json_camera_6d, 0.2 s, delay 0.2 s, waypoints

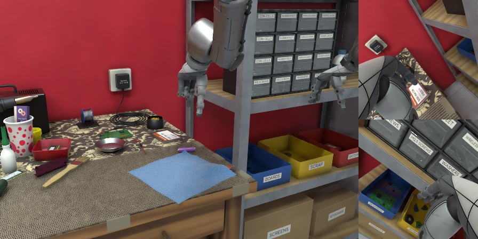R 506 -56 1184, 0 95 30, -45 -27 85, 104, tips 9 -10 133, 25 112 135, 7 113 135, -11 113 131. L 45 -38 1007, 0 95 30, 33 28 -90, 57, tips 10 -1 134, 16 -101 136, 7 -47 81, -11 -44 71. Camera 1148, 0 -95 -30
{"right": {"position": [0.506, -0.056, 1.184], "rotation": [-0.893, 0.140, -0.428, -0.450, -0.270, 0.851], "gripper": 0.104, "thumb": [0.009, -0.010, 0.133], "index": [0.025, 0.112, 0.135], "middle": [0.007, 0.113, 0.135], "ring": [-0.011, 0.113, 0.131]}, "left": {"position": [0.045, -0.038, 1.007], "rotation": [0.945, -0.103, 0.312, 0.328, 0.284, -0.901], "gripper": 0.057, "thumb": [0.010, -0.001, 0.134], "index": [0.016, -0.101, 0.136], "middle": [0.007, -0.047, 0.081], "ring": [-0.011, -0.044, 0.071]}}

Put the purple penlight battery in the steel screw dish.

{"right": {"position": [0.506, -0.056, 1.184], "rotation": [-0.893, 0.139, -0.429, -0.450, -0.271, 0.851], "gripper": 0.104, "thumb": [0.009, -0.010, 0.133], "index": [0.025, 0.112, 0.135], "middle": [0.007, 0.113, 0.135], "ring": [-0.011, 0.113, 0.131]}, "left": {"position": [0.007, 0.003, 0.972], "rotation": [0.984, -0.051, 0.168, 0.175, 0.300, -0.938], "gripper": 0.052, "thumb": [0.011, -0.005, 0.134], "index": [0.016, -0.096, 0.135], "middle": [0.007, -0.047, 0.080], "ring": [-0.011, -0.043, 0.071]}}
